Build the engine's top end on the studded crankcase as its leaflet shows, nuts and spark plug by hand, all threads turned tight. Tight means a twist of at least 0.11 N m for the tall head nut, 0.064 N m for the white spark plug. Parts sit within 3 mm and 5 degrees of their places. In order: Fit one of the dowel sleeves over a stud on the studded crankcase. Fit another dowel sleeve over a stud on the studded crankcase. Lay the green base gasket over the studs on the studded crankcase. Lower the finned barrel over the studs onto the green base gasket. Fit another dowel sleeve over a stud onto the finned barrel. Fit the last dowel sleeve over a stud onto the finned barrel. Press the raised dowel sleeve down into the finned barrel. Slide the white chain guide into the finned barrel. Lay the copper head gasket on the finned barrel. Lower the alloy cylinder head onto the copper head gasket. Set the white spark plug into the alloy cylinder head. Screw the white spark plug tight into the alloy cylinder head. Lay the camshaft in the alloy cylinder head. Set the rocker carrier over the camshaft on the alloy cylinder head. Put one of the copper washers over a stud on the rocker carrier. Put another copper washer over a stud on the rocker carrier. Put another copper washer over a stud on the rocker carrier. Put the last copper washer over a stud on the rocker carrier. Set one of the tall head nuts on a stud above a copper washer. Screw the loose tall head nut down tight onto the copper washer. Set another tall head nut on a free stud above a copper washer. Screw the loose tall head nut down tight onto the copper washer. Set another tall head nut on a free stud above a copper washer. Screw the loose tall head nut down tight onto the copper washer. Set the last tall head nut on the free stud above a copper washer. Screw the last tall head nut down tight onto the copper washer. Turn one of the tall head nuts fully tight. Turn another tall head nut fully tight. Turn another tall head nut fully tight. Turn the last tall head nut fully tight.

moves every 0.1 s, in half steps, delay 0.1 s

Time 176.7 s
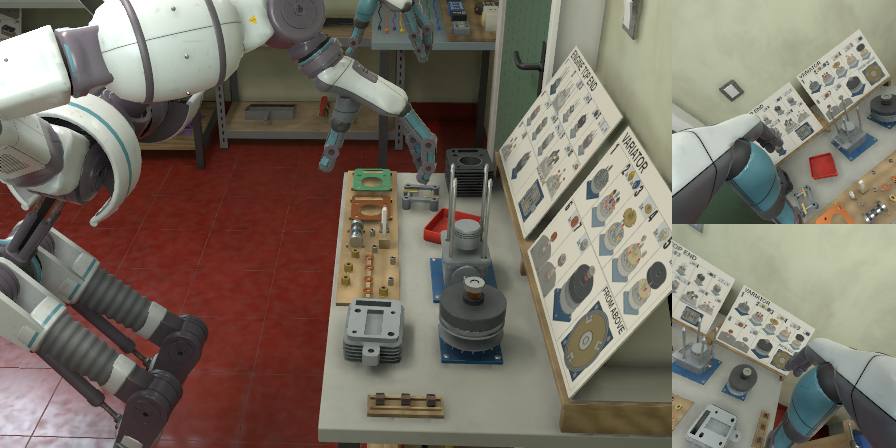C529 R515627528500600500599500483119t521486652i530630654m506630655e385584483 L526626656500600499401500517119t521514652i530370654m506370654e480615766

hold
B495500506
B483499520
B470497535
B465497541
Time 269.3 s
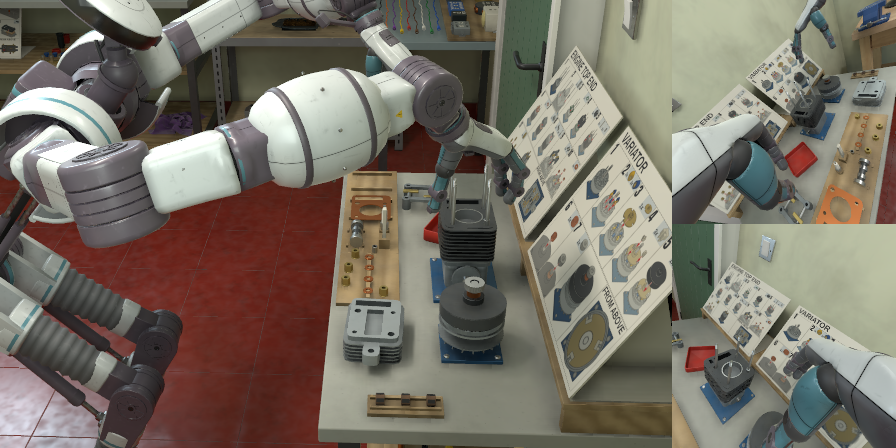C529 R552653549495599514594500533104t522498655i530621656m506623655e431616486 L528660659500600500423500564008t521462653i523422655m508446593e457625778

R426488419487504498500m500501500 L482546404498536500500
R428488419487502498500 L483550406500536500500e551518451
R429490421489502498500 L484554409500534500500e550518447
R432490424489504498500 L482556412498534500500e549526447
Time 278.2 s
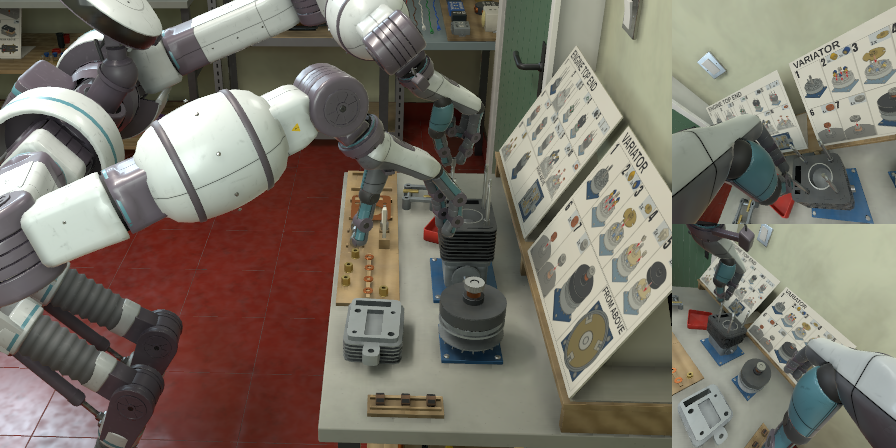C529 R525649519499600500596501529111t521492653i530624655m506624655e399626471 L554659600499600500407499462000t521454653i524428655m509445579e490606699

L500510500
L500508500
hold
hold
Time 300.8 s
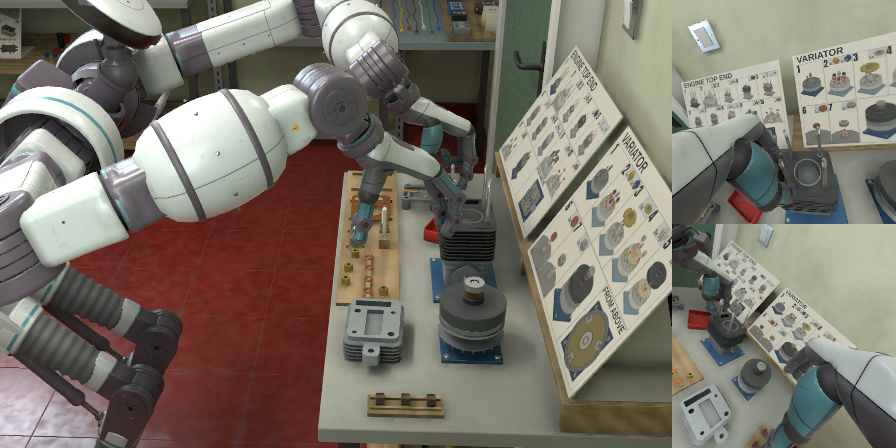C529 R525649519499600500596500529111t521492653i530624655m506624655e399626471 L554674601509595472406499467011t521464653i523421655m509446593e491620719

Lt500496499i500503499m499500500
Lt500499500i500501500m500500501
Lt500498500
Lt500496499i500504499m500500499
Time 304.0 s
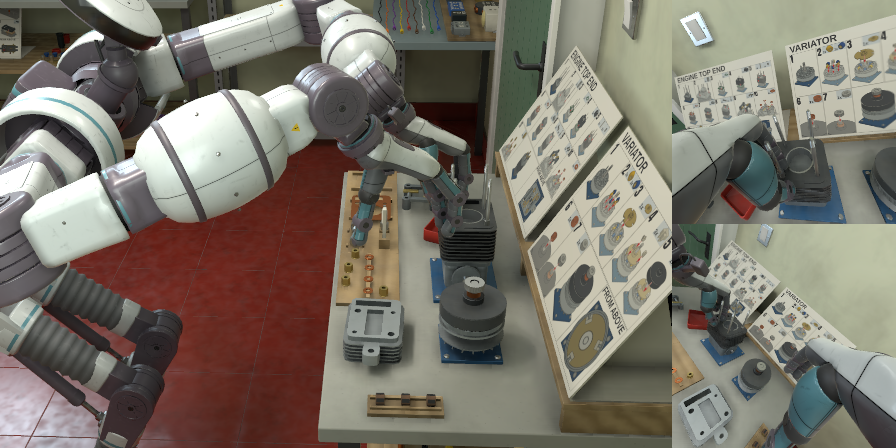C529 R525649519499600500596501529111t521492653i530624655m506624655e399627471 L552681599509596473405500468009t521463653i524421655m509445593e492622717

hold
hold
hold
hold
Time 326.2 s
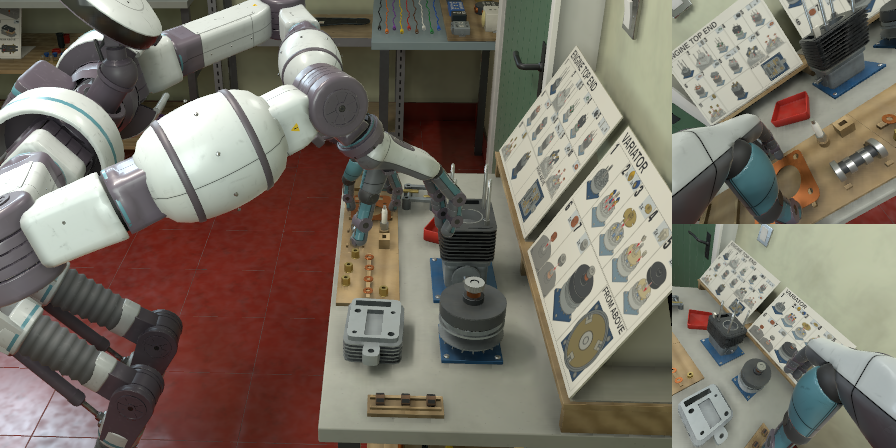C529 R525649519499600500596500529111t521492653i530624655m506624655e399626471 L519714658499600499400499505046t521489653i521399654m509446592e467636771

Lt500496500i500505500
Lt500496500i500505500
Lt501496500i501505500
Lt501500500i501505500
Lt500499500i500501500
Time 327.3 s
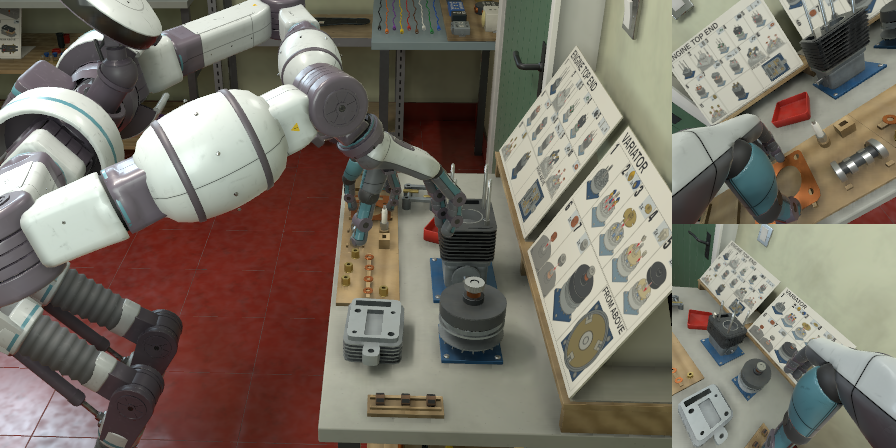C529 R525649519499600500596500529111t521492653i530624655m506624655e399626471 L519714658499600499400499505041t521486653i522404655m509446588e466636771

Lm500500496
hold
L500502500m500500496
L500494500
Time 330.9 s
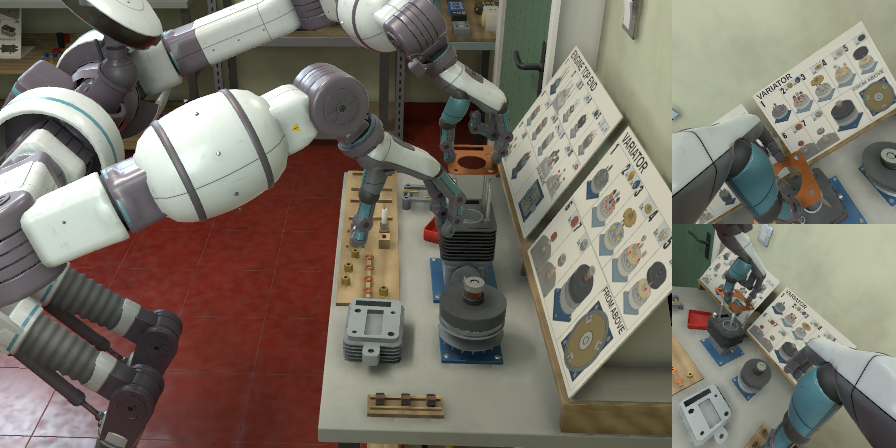C529 R525649519499600500596501529111t521492653i530624655m506624655e399626471 L563654592499600499400499505042t521486653i522404655m509445579e491609700

L500502502
L500506502498502500500
L500508502
L500508502496500501500
L500508502496498499500
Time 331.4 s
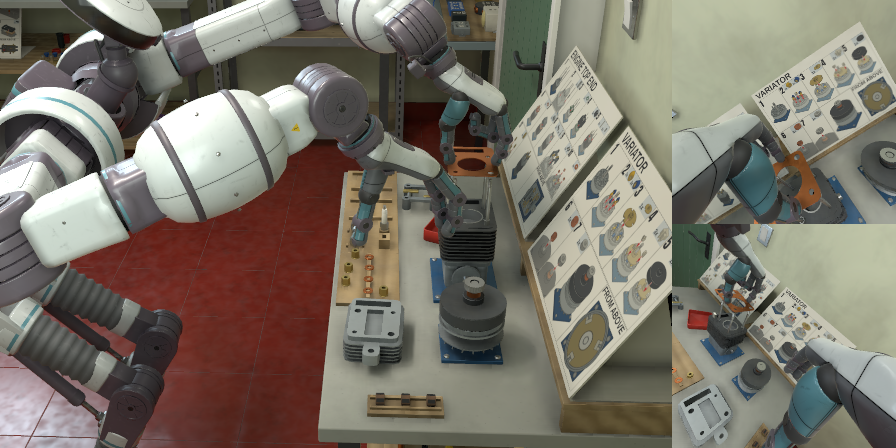C529 R525649519499600500596501529111t521492653i530624655m506624655e399626471 L563655592499600498400499506042t521486653i522404655m509445579e491610701

L500510502496498499500
L500512502
L500512500498500500500
L500510498
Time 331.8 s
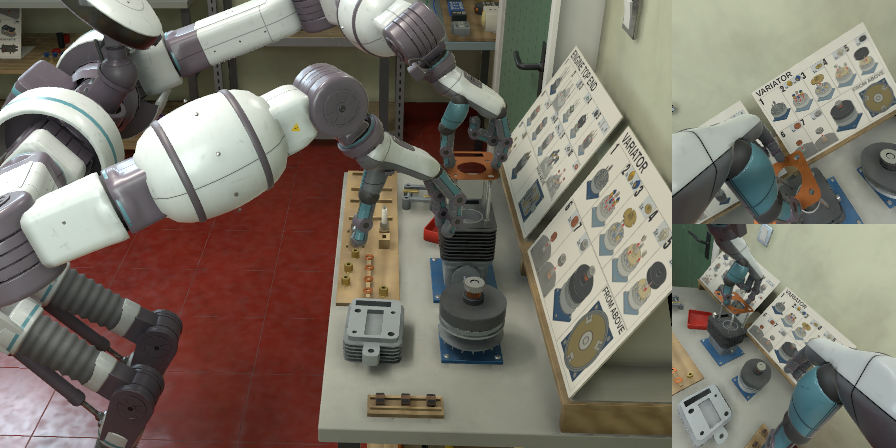C529 R525649519499600500596500529111t521492653i530624655m506624655e399626471 L563657592499600495400500505042t521486653i522404655m509445579e492612703

L500510500
L500510500
L500510500
L500508500
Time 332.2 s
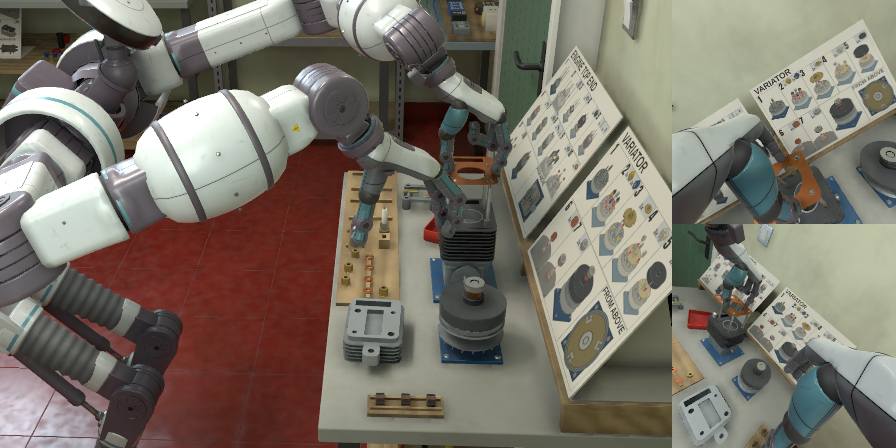C529 R525649519499600500596501529111t521492653i530624655m506624655e399626471 L563659592499600495400500505042t521486653i522404655m509445579e492613703

L500508500
L500506500
hold
hold
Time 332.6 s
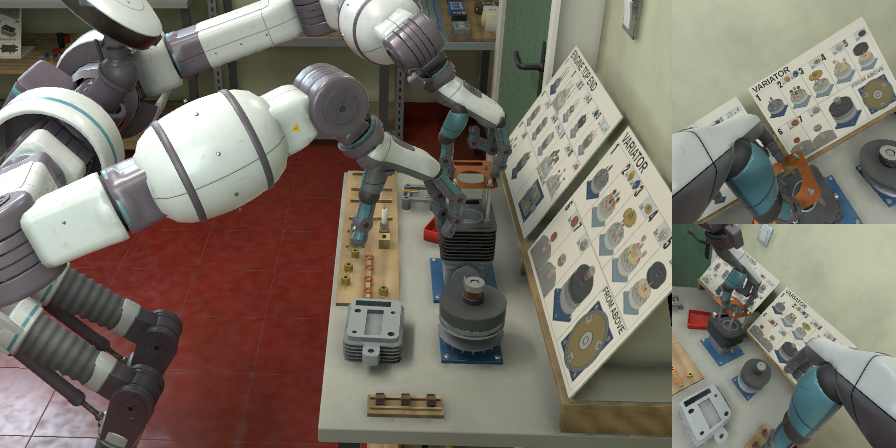C529 R525649519499600500596501529111t521492653i530624655m506624655e399626471 L563661592499600495400500505042t521486653i522404655m509445579e492614704

hold
L500516500e500502502
L500534500500498502500e503512504
L500544502e506520501
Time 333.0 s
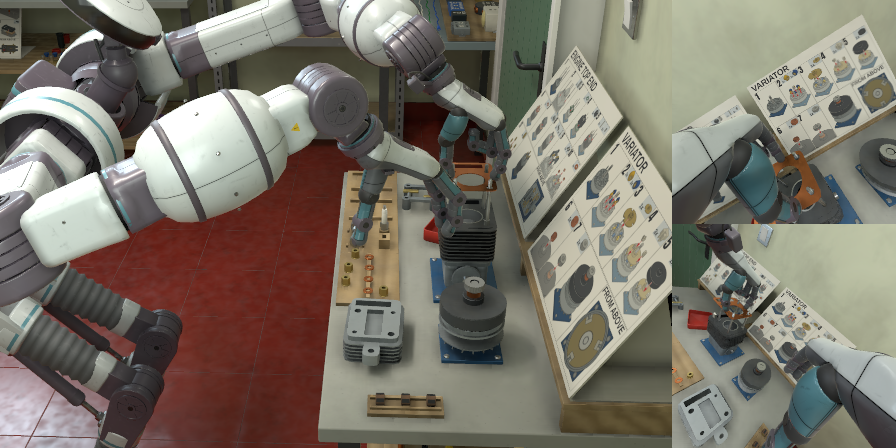C529 R525649519499600500596500529111t521492653i530624655m506624655e399626471 L563665592499600495400499504042t521486653i522404655m509445579e493615704

L500544500e505518503
L500540500e504514501
L500534500
L498532500
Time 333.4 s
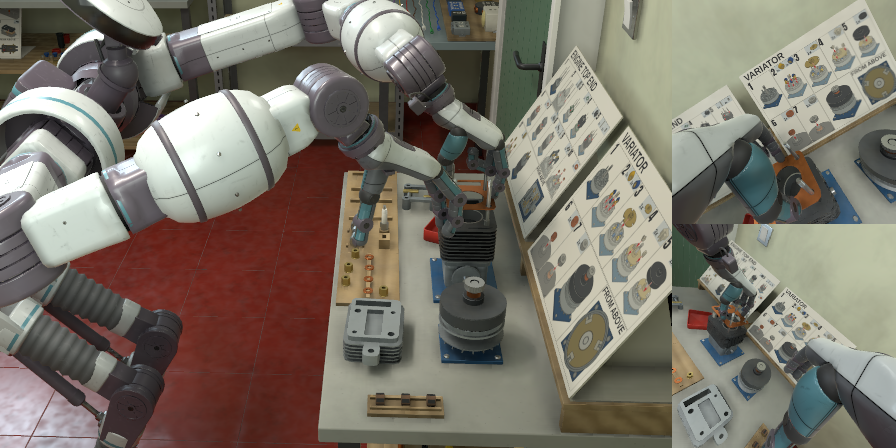C529 R525649519499600500596501529111t521492653i530624655m506624655e399626471 L563673592499600495400499504042t521486653i522404655m509445579e493618704

L500528500
L500518502
hold
L500498500
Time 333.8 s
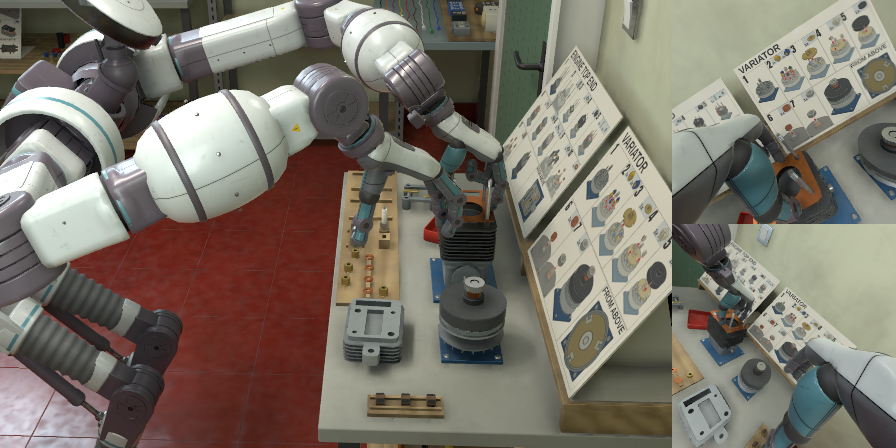C529 R525649519499600500596501529111t521492653i530624655m506624655e399626471 L563678592498600495400499504042t521486653i522404655m509445579e494621704

hold
L500500500
L500504500
L500508500
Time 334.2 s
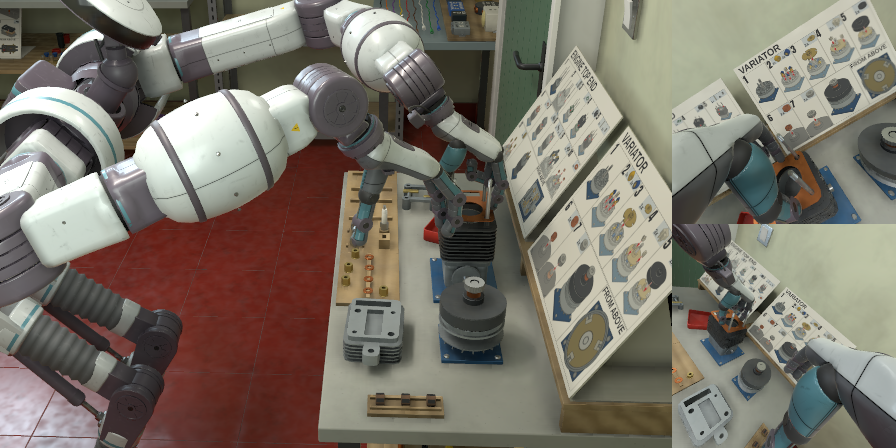C529 R525649519499600500596501529111t521492653i530624655m506624655e399626471 L563678592498600495400499504042t521486653i522404655m509445579e494621704

L500508500
hold
L500502500
L498502500
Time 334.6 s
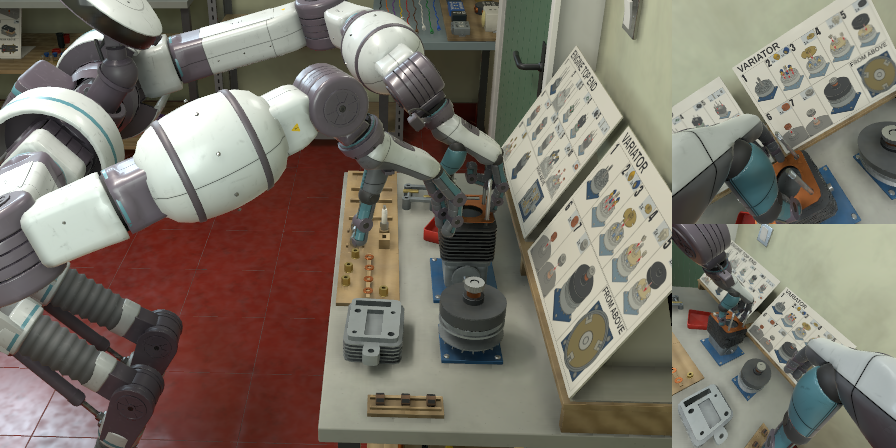C529 R525649519499600500596501529111t521492653i530624655m506624655e399626471 L563679592499600495400499504042t521486653i522404655m509445579e494622704

hold
L500502498
L502502498
L502502500
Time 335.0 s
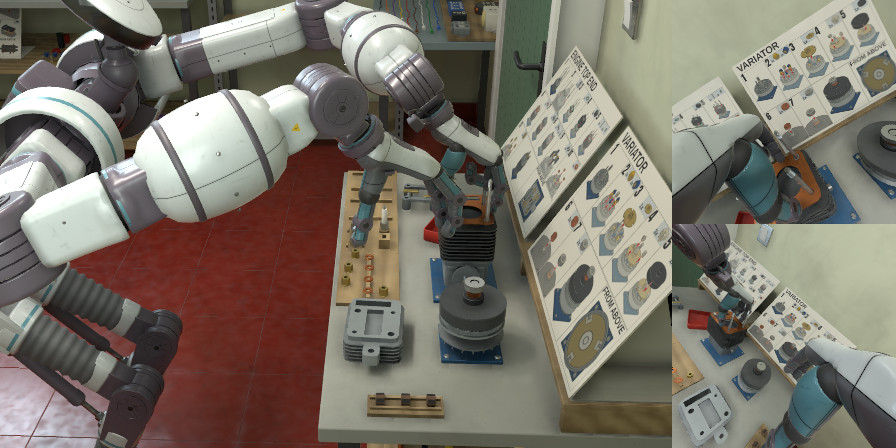C529 R525649519499600500596501529111t521492653i530624655m506624655e399626471 L563679592498600495400499504042t521486653i522404655m509445579e494622704

hold
L500502502
hold
L498502502
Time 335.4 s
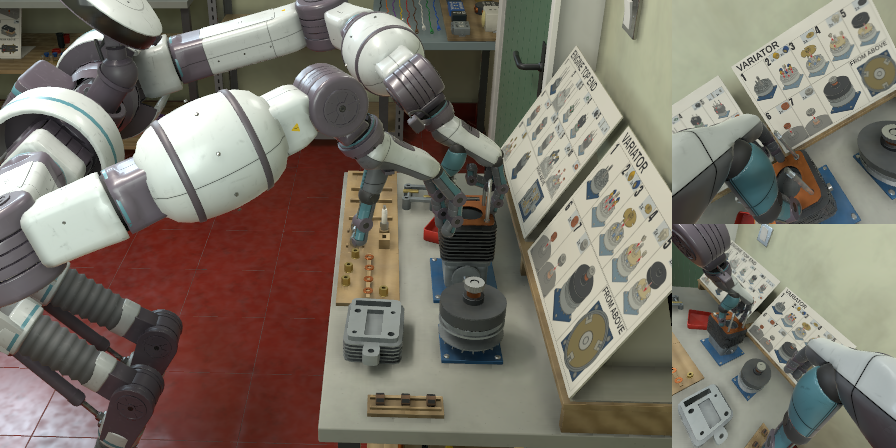C529 R525649519499600500596501529111t521492653i530624655m506624655e399626471 L563680592498600495400499504042t521486653i522404655m509445579e494622704

hold
L500502500
hold
hold
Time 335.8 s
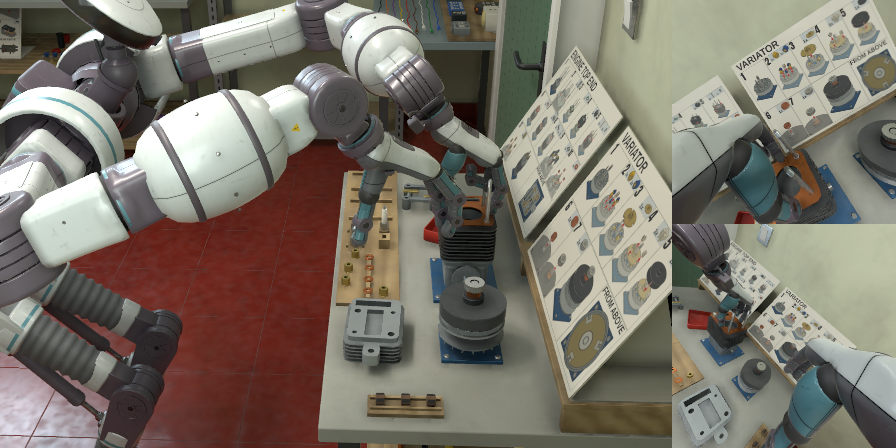C529 R525649519499600500596501529111t521492653i530624655m506624655e399626471 L563680592498600495400499504042t521486653i522404655m509445579e495622704

hold
Lt501489499i501510499
Lt500496500i500501500m500500502
Lt500504500i499490500m500501509
Lt500507500i499487500m500501512
Lt500508500i499488500m500500511
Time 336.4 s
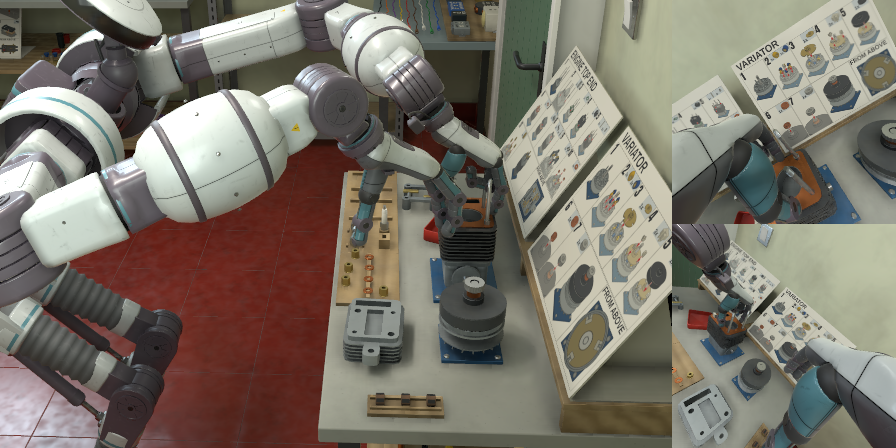C529 R525649519499600500596501529111t521492653i530624655m506624655e399626471 L563680592498600495400499504045t521487653i521399655m509446585e494622704

Li500495500
Lt500502500
Lm500500501
L500486500
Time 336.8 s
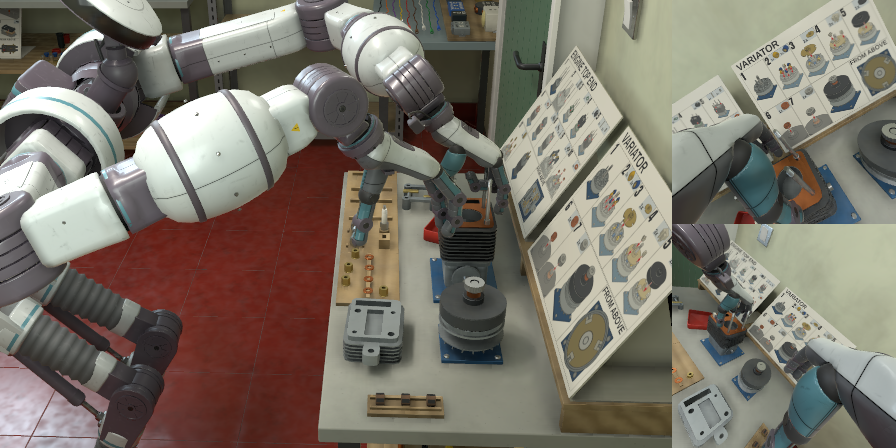C529 R525649519499600500596501529111t521492653i530624655m506624655e399626471 L563680592499600495400499504055t521494653i521391655m509446593e495622704

L500458500t500499500e493474497
L500428500e489458496
L498406498e488456492
L498404500e488460492
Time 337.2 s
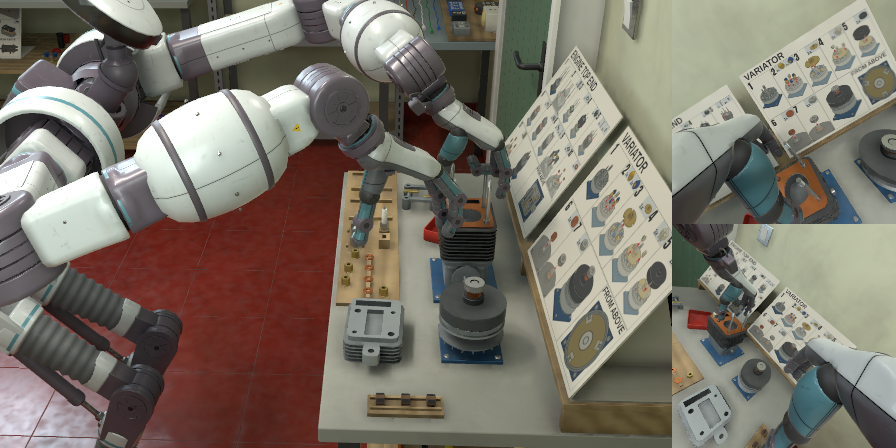C529 R525649519499600500596501529111t521492653i530624655m506624655e399626471 L563669592499600495400499504055t521493653i521391655m509446593e493618704

L500418500e488464492
L502444500e492472489
L502474498
hold
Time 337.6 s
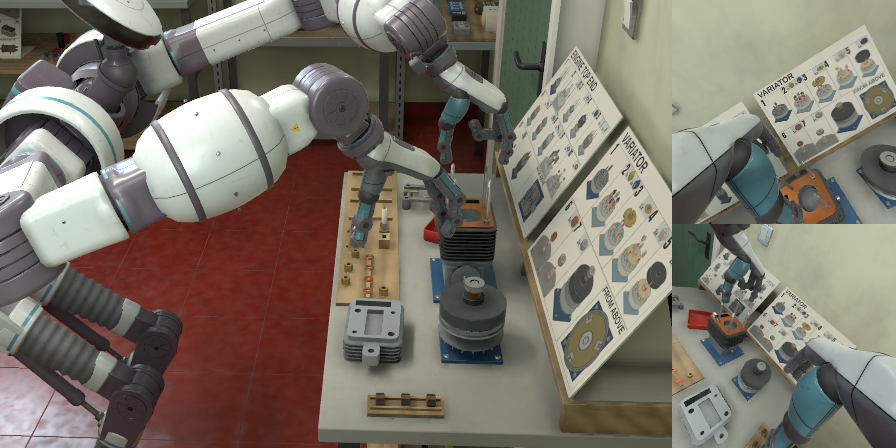C529 R525649519499600500596501529111t521492653i530624655m506624655e399626471 L563654592499600495400499504055t521493653i521391655m509446593e491610702

hold
hold
R496522511500504500500 L490486522500504500500t500497500i500502500
R491548524500510500500 L481474547500506500500t500494500i500505500
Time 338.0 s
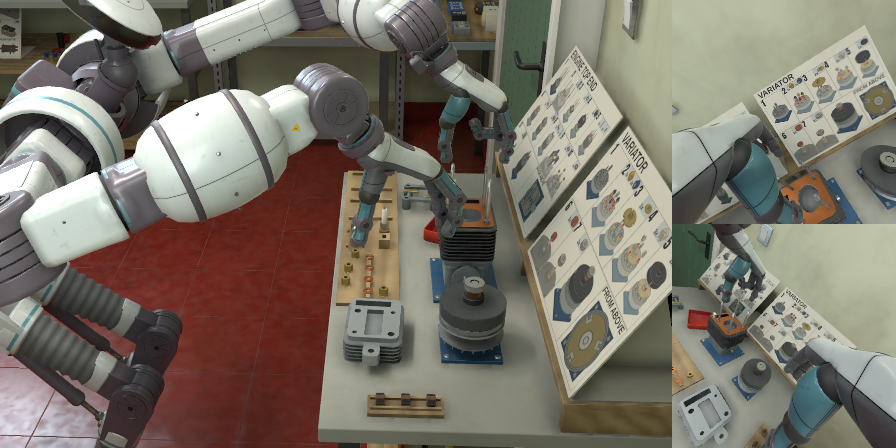C529 R525651519499600500596501528111t521492653i530624655m506624655e399627470 L562653593498600495400499505054t521493653i521391655m509446593e491609704

R487570535500514500500 L472472575500508500500t500491500i500509500
R484580544500518498500 L465480591502512500500t500489500i500510500e477492597
R483590546500522500500 L463486599502514500500t500489500i500511500e471498608
R483592546500524500500 L459492602502514502500t500490500i501511500e467508611
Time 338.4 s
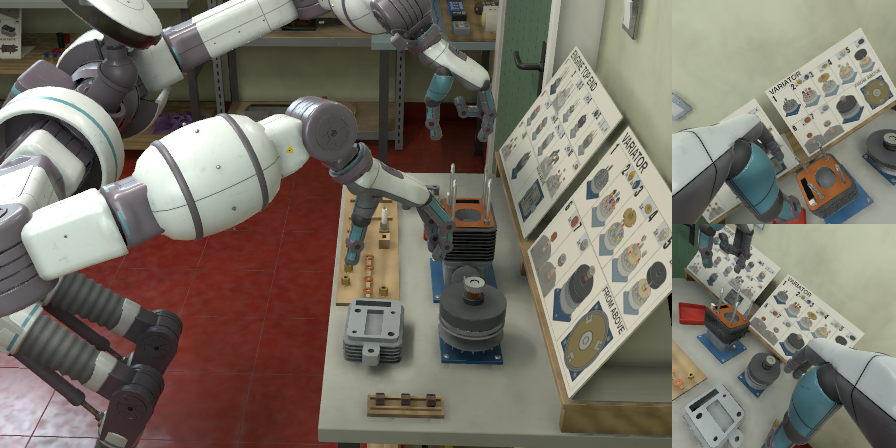C529 R522667528499600500599501515111t521492653i530624655m506624655e397631469 L555648611500600496401500513036t521481653i521403655m509446593e486608724

R483594546500524500500 L459498602500514502500t500491500i501511500e463512610
R483594546500522500500 L461500602502516502500t500491500i501511500e458514606
R482592544500520500500 L460500604502516502500t500491500i501506500e454518603
R484588542500520500500 L460502604502514502500t500492500i501506500e449524602
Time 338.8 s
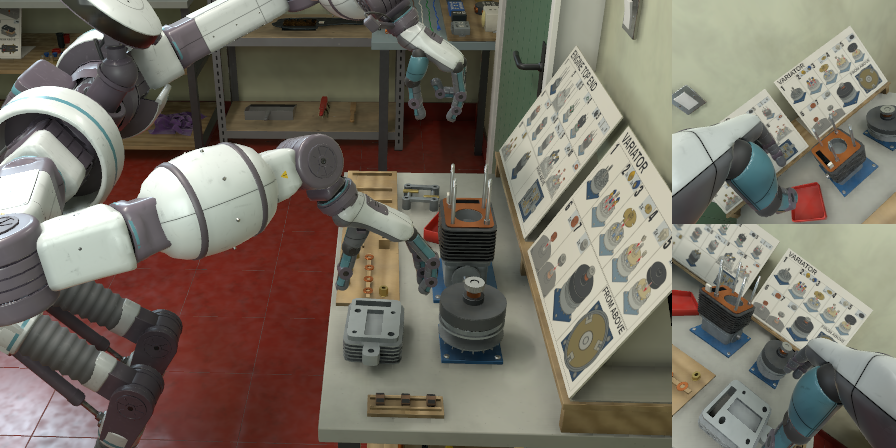C529 R518685537499600500600501499111t521492653i530624655m506624655e398633469 L548648631500600497403501523021t521471653i522415655m509446593e480610742

R487572535500516500500 L460504604502514502500t500496500e445526599
R489554527500510500500 L459504602502516502500t500500499m500500499e441526594
R495528515 L461504600502514502500t501495499i501506499m500500498e438526588
R499508504500502500500 L464504595500512502500t500499500i500502500m500500499e439530580
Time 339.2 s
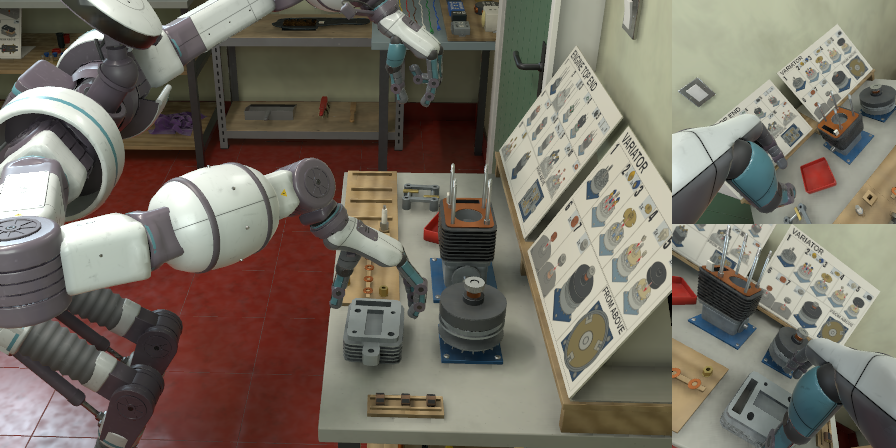C529 R516700543499600500599501489111t521492653i530624655m506624655e402634470 L539648653500600498406501533014t521466653i523419655m509446593e468616763

L469504580500510502500t500496499i500504499m500500499e446524564
L477504560500506502500t499501500i499498500m500500501
L488502531500504502500t500501500
hold
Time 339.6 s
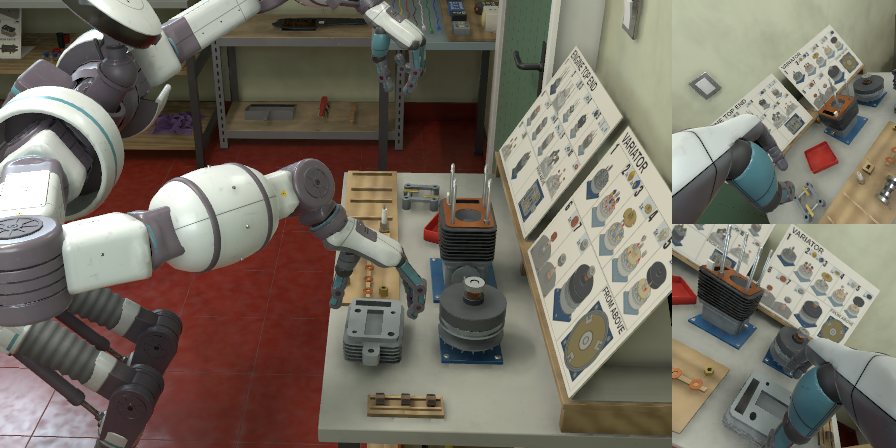C529 R516699544500600500599500488111t521492653i530624655m506624655e403634470 L533649668500600498408501539009t521463653i523422654m509446592e456621778

hold
Li500499500
R500502500
R498516500
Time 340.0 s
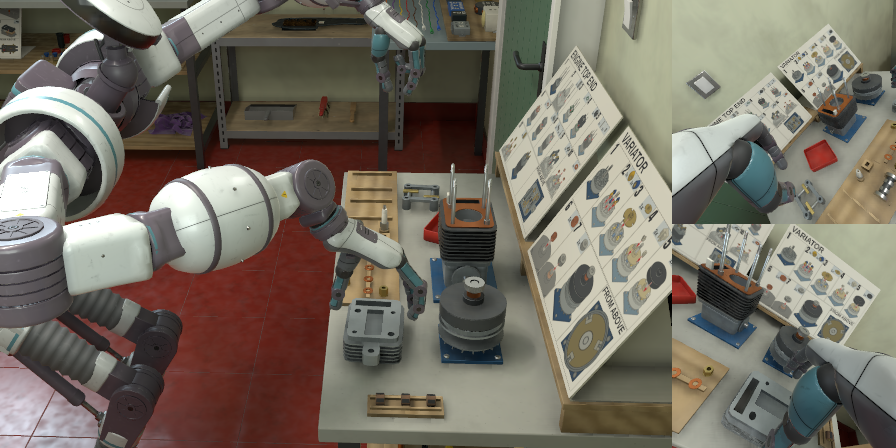C529 R516700543499600500599501488111t521492653i530624655m506624655e403634470 L533649669500600499408500539011t521464653i523420655m509446593e455622778

R498534500
R500546498498500500500 L500500500
R500548498
R500540500
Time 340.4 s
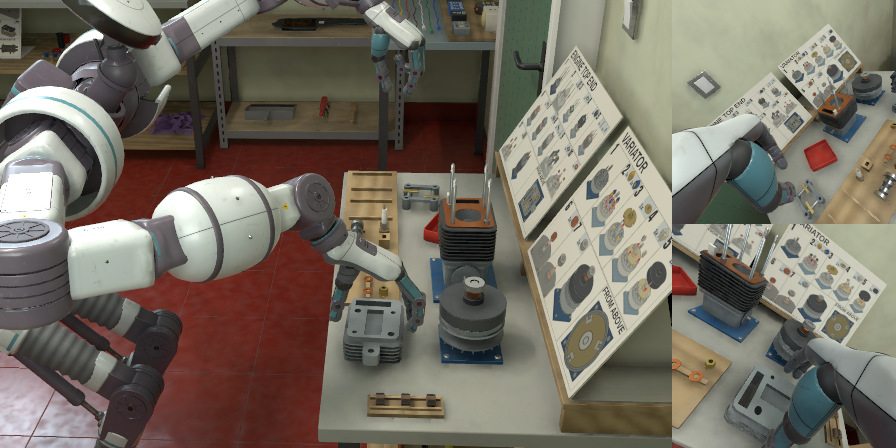C529 R515707543499600499599501488111t521492653i530624655m506624655e403635470 L533649669500600499408500539012t521464653i523420655m509446593e455621779

R500528500e502516498
R500514500e500510498
R500506500
hold
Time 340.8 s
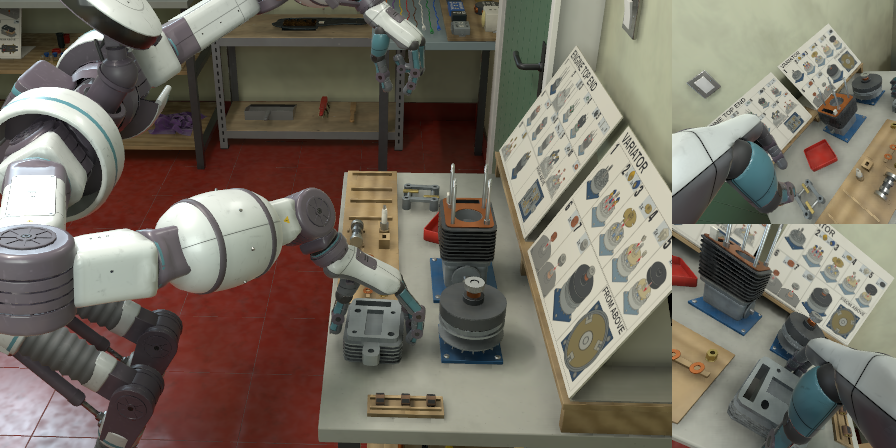C529 R516712543499600499599501488111t521492653i530624655m506624655e405637470 L533649669500600499408500539012t521464653i523420655m509446593e455622779

hold
Rt500501500i500498500m500498500
Rt500505500i500494500m500495500
Rt500508500i500492500m500492500
Rt500510500i500490500m500490500
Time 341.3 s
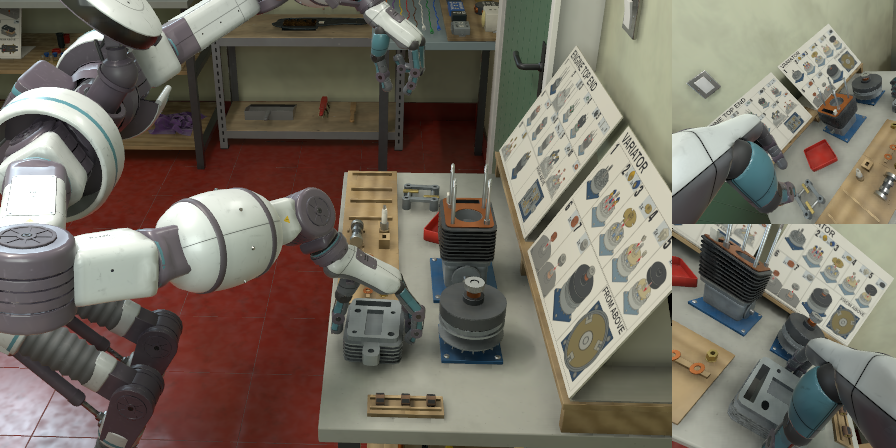C529 R515712543499600499599501488104t521496654i530619655m506620655e405637470 L533649669500600499408500539012t521464653i523420655m509446593e455622779

Rt500510500i500495500m500489500
Rt500504501m500499500
Rt500516502i500489502m500496500
Rt501529501i500482501m500492500
Rt501532500i500479501m500490500
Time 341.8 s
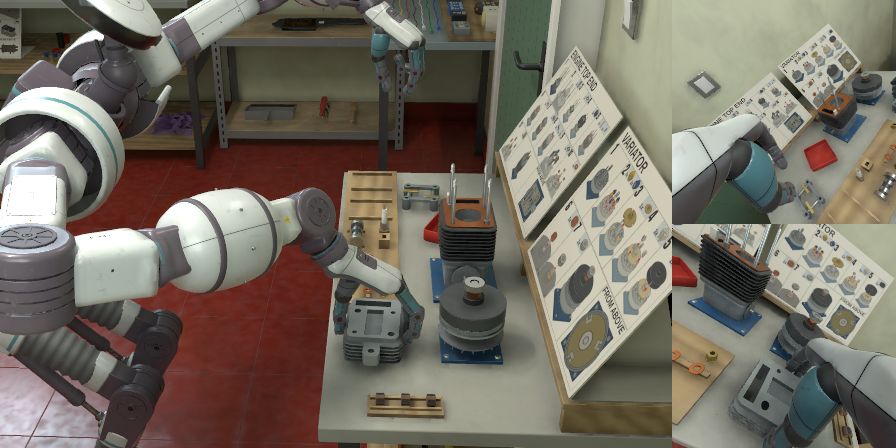C529 R516712543499600499599501488094t522501654i530615655m506616654e405637470 L533649669500600499408500539012t521464653i523420655m509446593e455622779

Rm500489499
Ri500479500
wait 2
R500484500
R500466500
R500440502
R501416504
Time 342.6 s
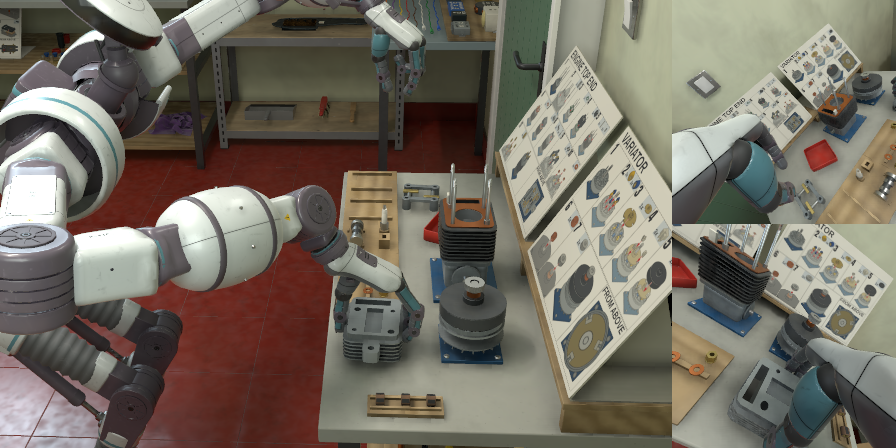C529 R516710543499600499599501488094t522501654i530615655m506616654e404636470 L533649668499600499408500539012t521464653i523420655m509446593e455622779

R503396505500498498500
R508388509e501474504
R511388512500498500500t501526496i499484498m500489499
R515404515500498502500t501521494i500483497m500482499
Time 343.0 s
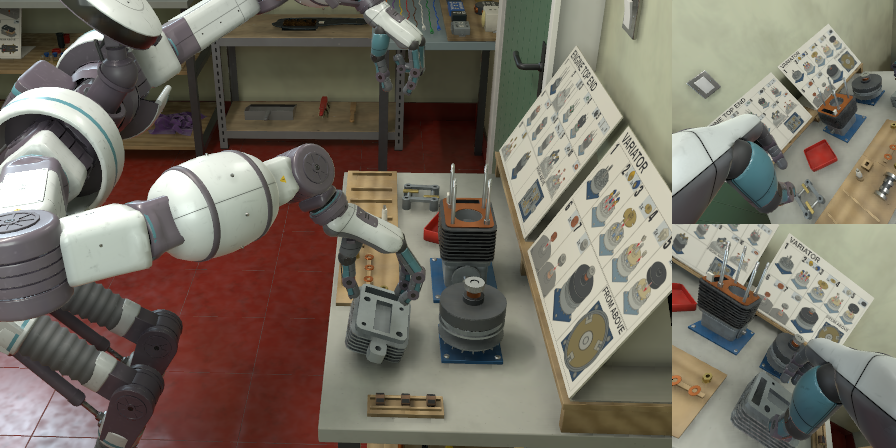C529 R516690544500600499599499489055t522527654i530596655m506607654e403631471 L533649669500600499408500539012t521464653i523420655m509446593e455622779

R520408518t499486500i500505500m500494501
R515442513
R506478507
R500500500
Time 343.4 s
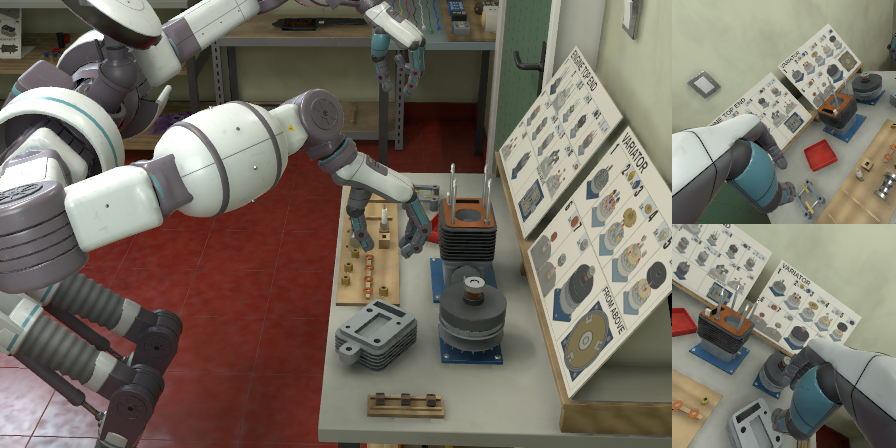C529 R520672548500600500600500490050t522526653i530595654m506597654e407623473 L533649669499600499408500539012t521464653i523420655m509446593e455622778

hold
R500506498500504500500t500498500i500501500m500501500
R497526495500514500500t500495500i500505500m500505500
R492544489500524500500t500492500i500508500m500508500
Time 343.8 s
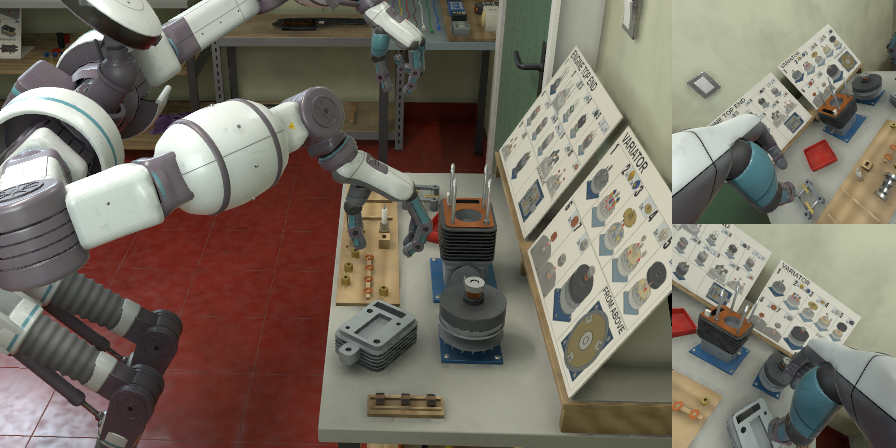C529 R520672548500600500599500489060t521518653i530598654m506598654e407623474 L533649669500600499408500539012t521464653i523420655m509446593e455622779

R491554486500530500500t500489500i500510500m500510500
R491556486500534500500t500489500i500511500m500511500
R491554486500534500500t500488500i500511500m500511500
R491554487500532500500t500489500i500511500m500511500
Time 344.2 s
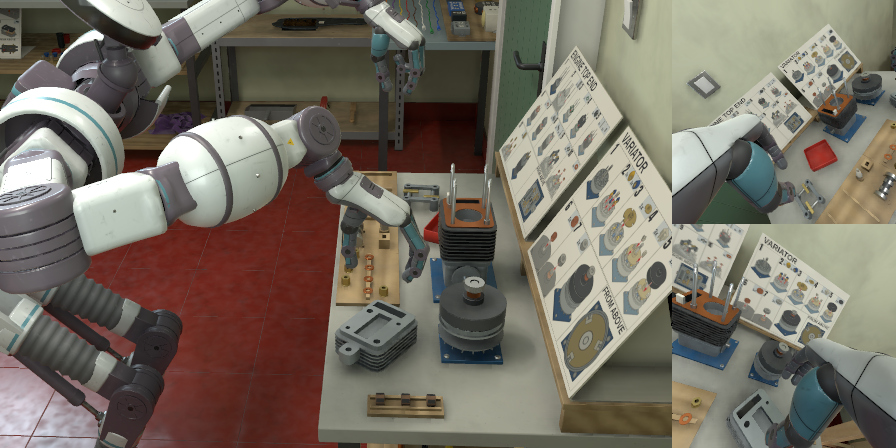C529 R518682545500600500595500468083t521507653i530610655m506610654e408624474 L533649669500600499408500539012t521464653i523420655m509446593e455622779

R491554487498532500500t500489500i500510500m500511500e521510504
R491554486498532500500m500507500
R491552487500530500500
R492544489500526500500
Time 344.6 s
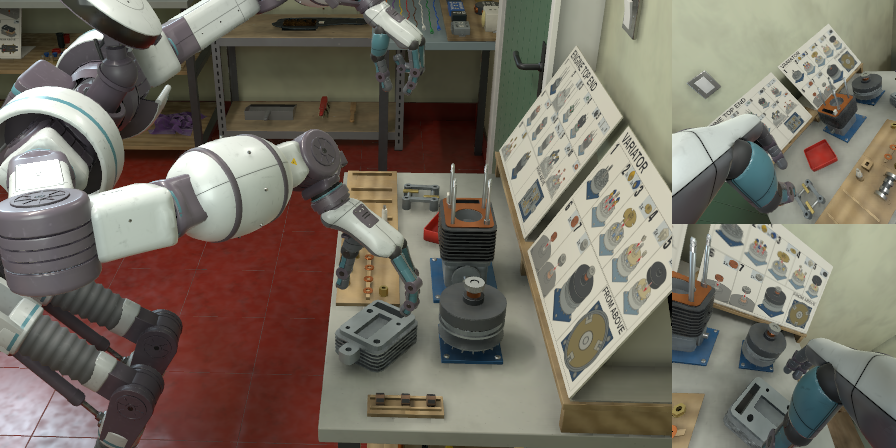C529 R516695541500600500583500443111t521492653i530624655m506623655e413626475 L533649669500600499408500539012t521464653i523420655m509446593e455622779

R495524495
hold
R500498500498500500500
hold
